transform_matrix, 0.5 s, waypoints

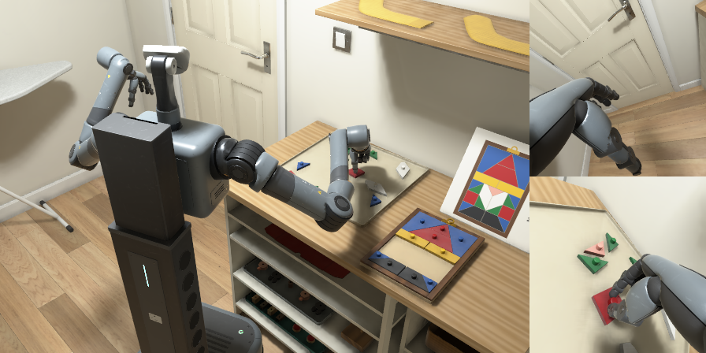R 579 -413 34, 0 -1 -100, 100 8 0, 1, tips 16 32 123, 24 57 125, 6 44 72, -13 40 64. L 451 426 228, 0 0 -100, -100 0 0, 96, tips 17 13 122, 29 -106 123, 6 -107 125, -18 -107 121. Base. Camera -999 -796 1105, 74 36 -57, 42 -91 -3
right matrix: -0.083 0.997 -0.003 0.579 0.997 0.083 -0.006 -0.413 -0.006 -0.003 -1.000 0.034; gripper: 0.001; thumb: 0.016 0.032 0.123; index: 0.024 0.057 0.125; middle: 0.006 0.044 0.072; ring: -0.013 0.040 0.064
left matrix: 0.000 -1.000 0.000 0.451 -1.000 0.000 0.000 0.426 0.000 0.000 -1.000 0.228; gripper: 0.096; thumb: 0.017 0.013 0.122; index: 0.029 -0.106 0.123; middle: 0.006 -0.107 0.125; ring: -0.018 -0.107 0.121
base: 0.000 0.000 0.000

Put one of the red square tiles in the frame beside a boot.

right matrix: -0.096 0.995 -0.004 0.549 0.995 0.096 -0.001 -0.431 -0.001 -0.005 -1.000 0.079; gripper: 0.000; thumb: 0.017 0.037 0.122; index: 0.024 0.053 0.124; middle: 0.006 0.044 0.070; ring: -0.013 0.040 0.063
left matrix: 0.000 -1.000 0.000 0.451 -1.000 0.000 0.001 0.426 -0.001 0.000 -1.000 0.228
